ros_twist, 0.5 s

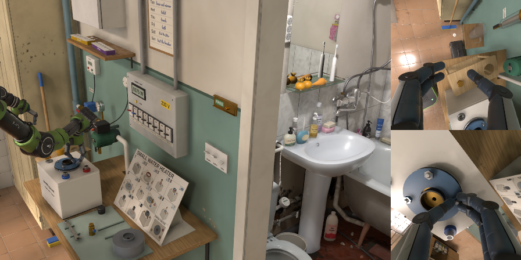R 580 58 236, 0 0 -100, 68 -73 0, 2, tips 0 -10 146, 12 10 146, -12 9 147. L 550 440 321, 31 14 -94, 87 -44 22, 42, tips 0 30 146, 12 -28 146, -12 -29 147. Base. Camera -408 -1610 1207, 68 62 -40, 67 -74 1

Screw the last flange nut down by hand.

right_twist: {linear: {x: 0.002, y: 0.001, z: 0.000}, angular: {x: -0.02, y: 0.01, z: -1.81}}
right_gripper: {position: 0.000}
right_thumb: {thumb_x: 0.000, thumb_y: 0.012, thumb_z: -0.005}
right_index: {index_x: 0.000, index_y: -0.005, index_z: -0.003}
right_middle: {middle_x: 0.000, middle_y: -0.005, middle_z: -0.003}
left_twist: {linear: {x: 0.000, y: -0.001, z: 0.000}, angular: {x: 0.00, y: 0.00, z: 0.00}}
left_gripper: {position: 0.042}
left_thumb: {thumb_x: 0.000, thumb_y: 0.000, thumb_z: 0.000}
left_index: {index_x: 0.000, index_y: 0.000, index_z: 0.000}
left_middle: {middle_x: 0.000, middle_y: 0.000, middle_z: 0.000}
cmd_vel: {linear: {x: 0.000, y: 0.000}, angular: {z: 0.000}}
